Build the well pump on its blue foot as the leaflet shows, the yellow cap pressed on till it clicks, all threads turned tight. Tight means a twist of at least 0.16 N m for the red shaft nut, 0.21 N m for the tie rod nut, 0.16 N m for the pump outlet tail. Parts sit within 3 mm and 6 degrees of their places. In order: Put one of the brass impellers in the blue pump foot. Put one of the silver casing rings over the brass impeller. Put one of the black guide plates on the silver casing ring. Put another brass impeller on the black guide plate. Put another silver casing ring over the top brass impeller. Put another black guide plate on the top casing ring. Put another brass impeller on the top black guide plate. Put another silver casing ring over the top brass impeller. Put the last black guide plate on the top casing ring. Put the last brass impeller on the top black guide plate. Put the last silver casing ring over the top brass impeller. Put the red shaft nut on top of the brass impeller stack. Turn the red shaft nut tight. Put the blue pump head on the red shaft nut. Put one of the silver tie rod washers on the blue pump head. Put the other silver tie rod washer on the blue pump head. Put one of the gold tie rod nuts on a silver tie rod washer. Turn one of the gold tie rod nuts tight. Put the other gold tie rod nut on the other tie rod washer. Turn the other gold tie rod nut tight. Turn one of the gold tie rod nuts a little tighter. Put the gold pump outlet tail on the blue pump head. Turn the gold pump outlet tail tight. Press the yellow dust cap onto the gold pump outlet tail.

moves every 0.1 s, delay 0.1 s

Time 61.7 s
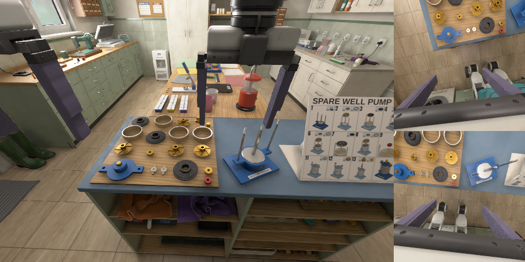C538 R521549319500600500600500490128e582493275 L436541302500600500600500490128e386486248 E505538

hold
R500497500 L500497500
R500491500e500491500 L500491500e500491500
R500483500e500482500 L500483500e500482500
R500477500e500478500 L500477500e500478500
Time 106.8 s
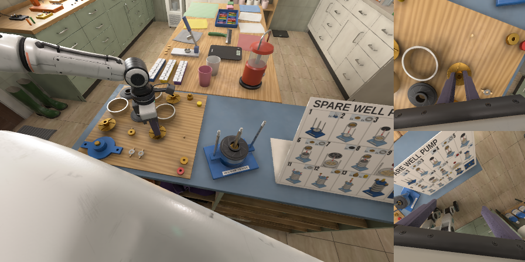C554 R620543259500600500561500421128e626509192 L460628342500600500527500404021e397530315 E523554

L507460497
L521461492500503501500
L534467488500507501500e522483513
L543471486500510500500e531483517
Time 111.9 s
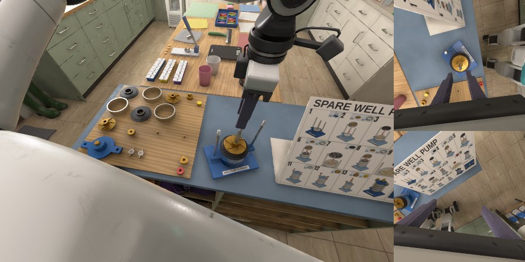C554 R620543259500600500561500421128e625509192 L529579317500600500473500404037e454506323 E523554

L460505533500491500540e462504503
L460509534500490500540e463507502
L460514533500490501540e464509500
L461517533500490501536e467511499
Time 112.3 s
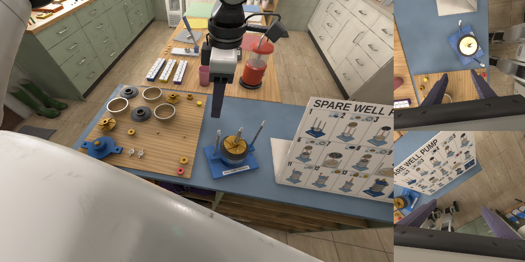C554 R620543259500600500561500421128e626509192 L513581331501600500487500401075e438508325 E523554

L462520532500490501500e470514499
L463524531500490500500e473514498
L464527530500491500500
L465528530500491501500
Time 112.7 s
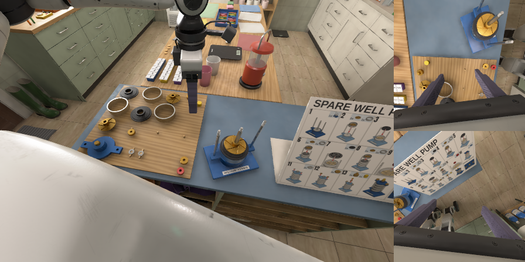C554 R620543259500600500561500421128e626509192 L496589345500600500502500400098e424514325 E523554

L466530529500490501500
L467532527501490500500
L467533527501490500500e486513497
L469533526501491500500
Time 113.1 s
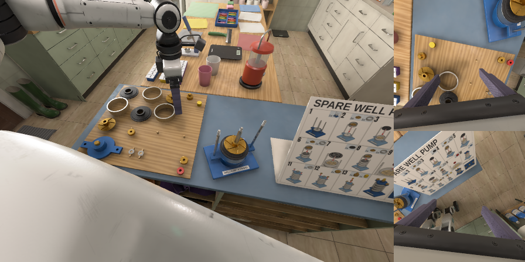C554 R620542259500600500561500421128e625509192 L481602358500600499516499401111e416522324 E523554

L473531524501492500500
L479525518500493500500
L486516512500495500500
L492509507501497500500
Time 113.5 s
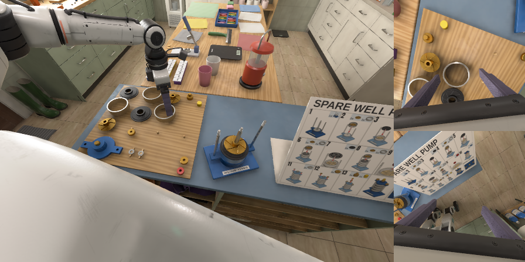C554 R620543259500600500561500421128e626509192 L470616368500600499529499404111e413528323 E523554

hold
hold
hold
hold
